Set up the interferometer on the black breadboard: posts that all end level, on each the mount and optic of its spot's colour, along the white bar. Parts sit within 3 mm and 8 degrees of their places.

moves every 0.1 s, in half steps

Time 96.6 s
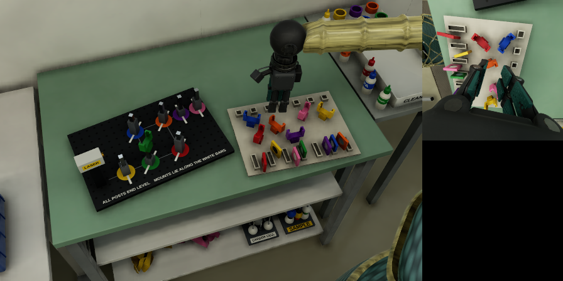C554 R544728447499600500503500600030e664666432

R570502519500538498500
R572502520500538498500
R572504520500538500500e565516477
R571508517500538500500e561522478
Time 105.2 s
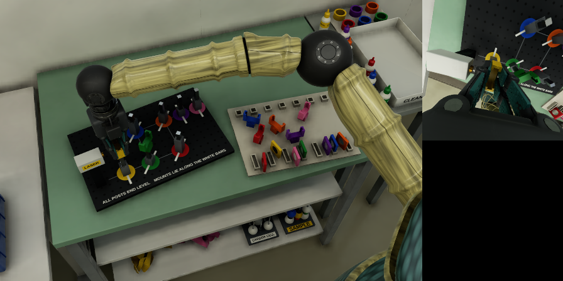C554 R435725406500600499589501545016e555655411

R502510500500500502500
R502510500
R502510502
R502510502
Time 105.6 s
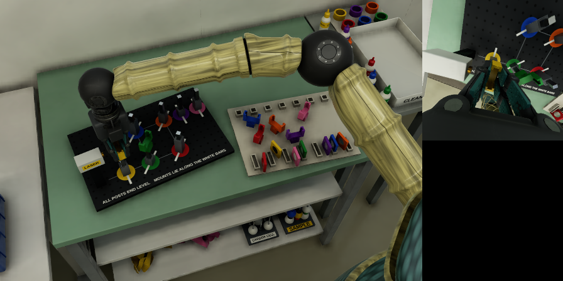C554 R435727406499600499589502545016e556656412

R502510500
R502510500
R502510502
R502510502
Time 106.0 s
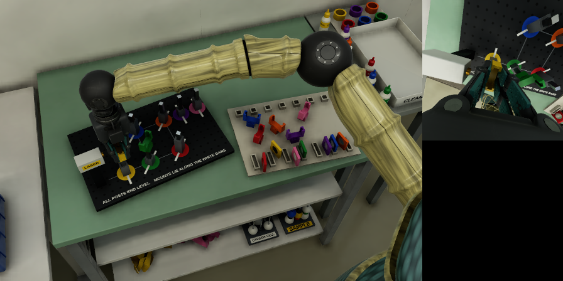C554 R435729406499600499589502545016e556656412

R502508500
hold
hold
hold
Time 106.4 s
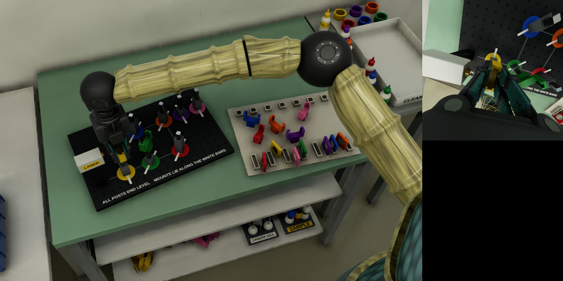C554 R435730406499600499589502545016e556657412

R502504502498500500510
R502504502498500500509
hold
hold
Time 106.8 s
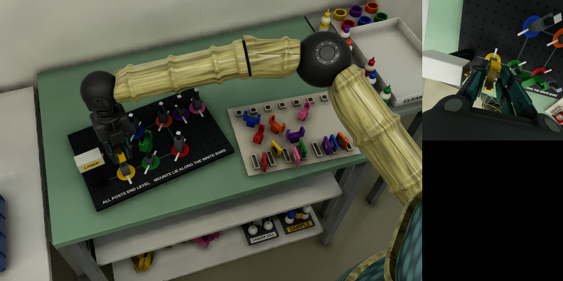C554 R435730406499600498589502545026e556657412

hold
hold
R500490500
R500478500
R502462500
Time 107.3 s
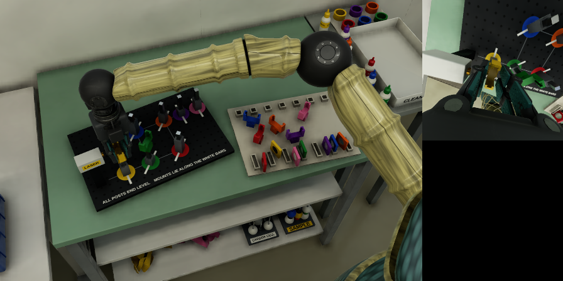C554 R435728406499600498589502545026e556656412

R504452500
R510460503
R519478506500500500504
R541494516500498500500
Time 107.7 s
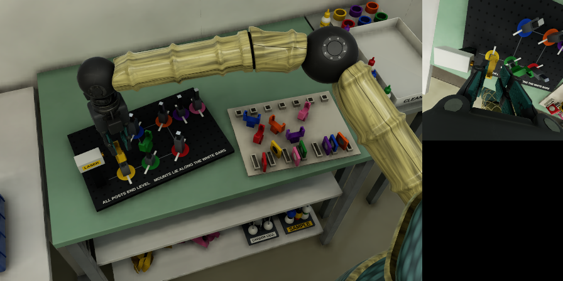C554 R437720406499600498589502545029e558652411

R566500525500496500500
R589500531500494500500
R603500535500494498500
R607502535500494498500e598492540
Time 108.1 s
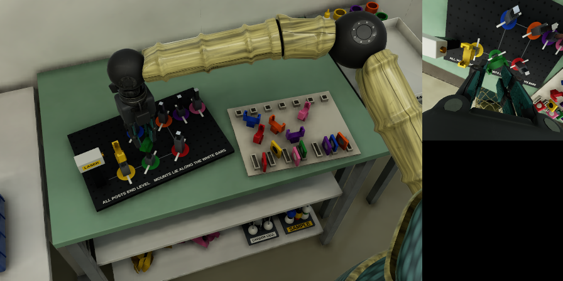C554 R454719412499600499588502548030e575649419

R609502536500492498500
R609502538498492498500
R607500535498494498500
R605502535500494498500
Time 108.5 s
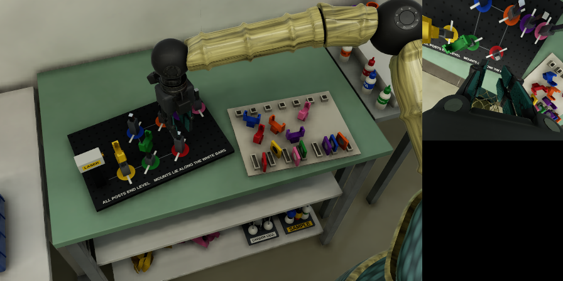C554 R477719420499600499585501553030e597648427

R607502537500494498500
R607502537500492498500
R609504538498492498500
R607512535498494498500e603516513
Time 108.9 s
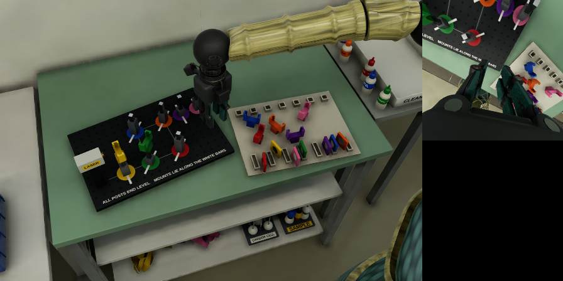C554 R497719427499600500582500557030e620648430

R603520535500494498500e597522510
R599534535500494498500
R595548534500494498500
R591556534500494498500
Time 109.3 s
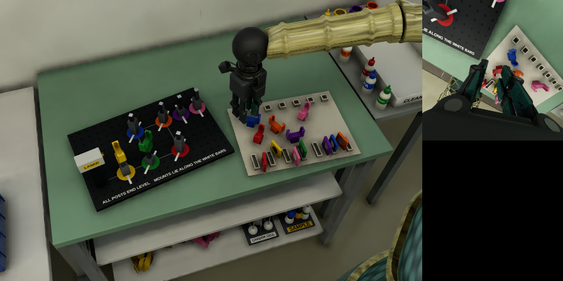C554 R521726436500600500579500561030e641654432

R589558531500494498500
R587558529500494498500
R577554528500494500500e572542500
R558544522
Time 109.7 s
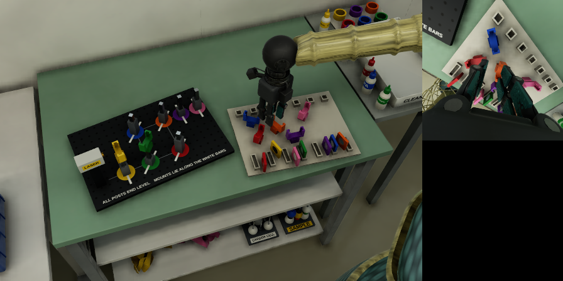C554 R540737442500600501576500565030e659662432

R537530514500498498500
R515514506
hold
hold
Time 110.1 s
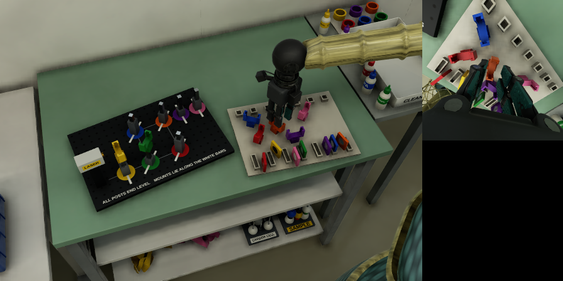C554 R545741444501600501576499565030e663664432

hold
hold
R498504502
R496504502
hold
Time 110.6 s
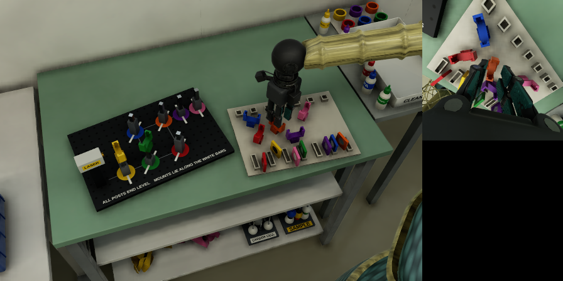C554 R545741444501600501576499565030e663664432

hold
hold
R500514502498498502500
R500526502
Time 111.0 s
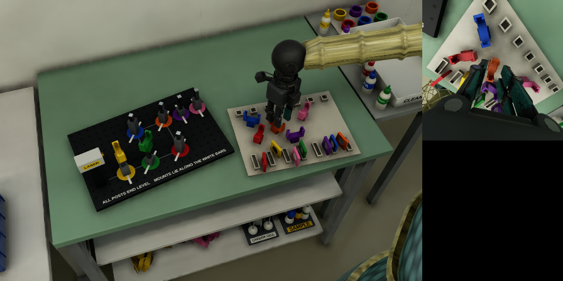C554 R545742444500600500575500566030e663665432

R500532502
R500530500
R498526500
R500524502
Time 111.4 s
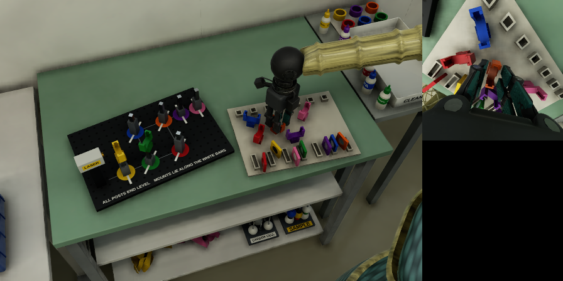C554 R545748444500600500575500566030e662667433

R500518502
R500512500
hold
hold
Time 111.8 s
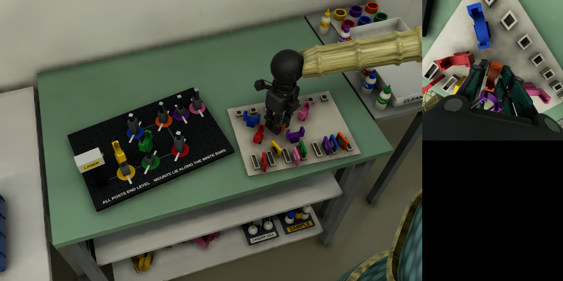C554 R545750444500600500575500566030e662668434

R500504502500500500483
hold
hold
hold
hold
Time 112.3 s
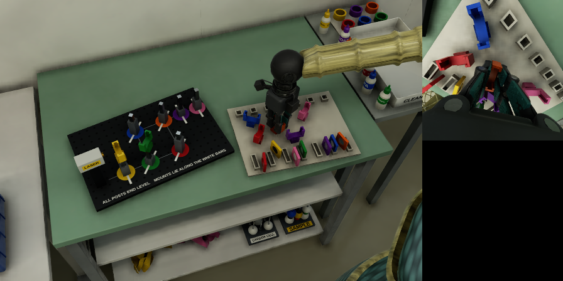C554 R545750444500600500575500566016e662668434

R500504502500500500495
hold
hold
R500492502
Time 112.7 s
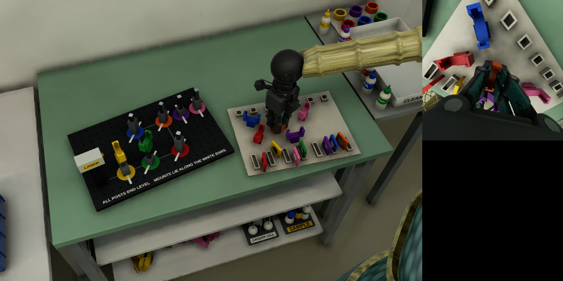C554 R545750444500600500575500566016e662668434

R498480502
R494458501500502500500
R486442501500504500500
R465432504500512500500e470472497
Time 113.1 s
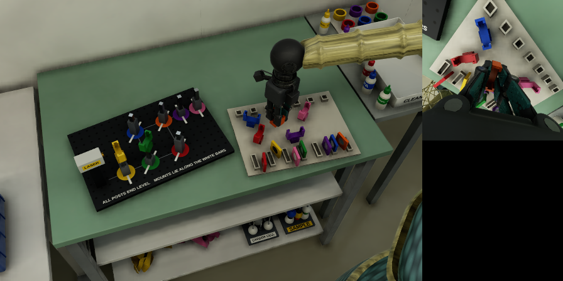C554 R543739444500600500577500564016e662664432

R443434508500520498500
R420438512500526498500
R408444510500530500500
R400456512500534500500
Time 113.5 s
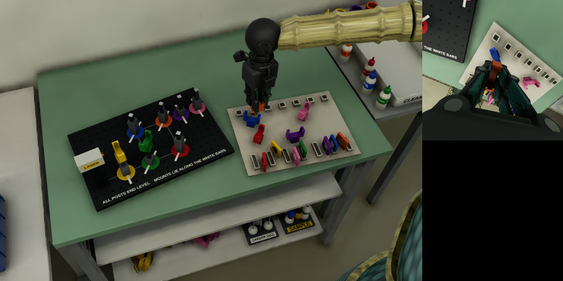C554 R528727446501600500587499550016e646656433

R396470513500538502500
R392486513502538502500
R392498513502536500500
R392504515502538500500
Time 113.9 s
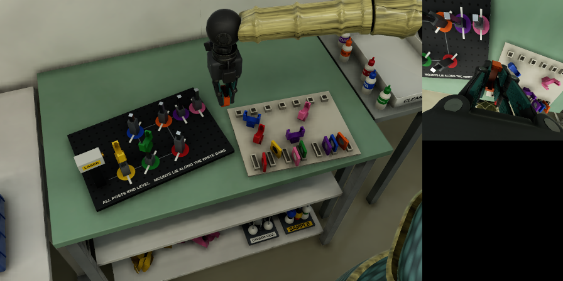C554 R502722448501600499598499520016e623650432

R390506515502540502500
R392504513502538502500
R392502513502538502500
R396504515502538502500e393516483
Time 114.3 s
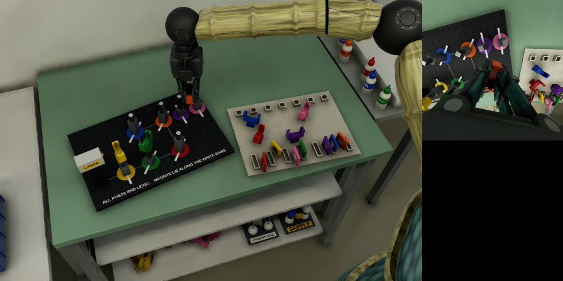C554 R478722450501600499600499491016e598650428

R398506515502536502500
R410506513502532502500
R429508509502526502500
R459514506502516502500
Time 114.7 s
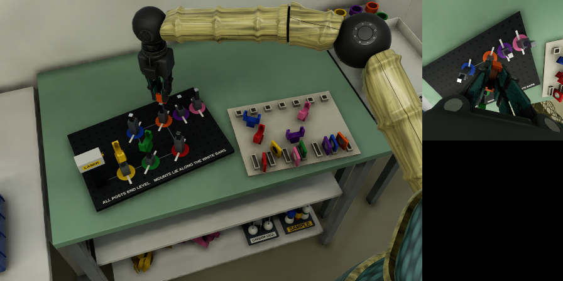C554 R459723452500600499595500470016e578654424

R485518505
R498514504
R500506502500500500500
hold
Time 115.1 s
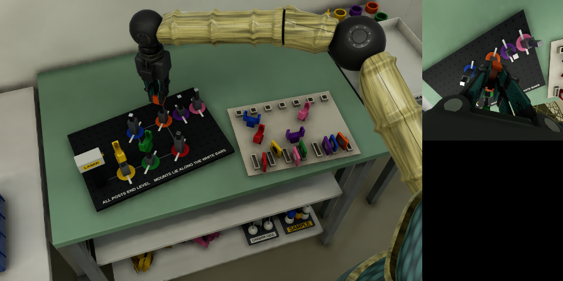C554 R458725452500600500595500468016e575656423

hold
hold
hold
R504500502
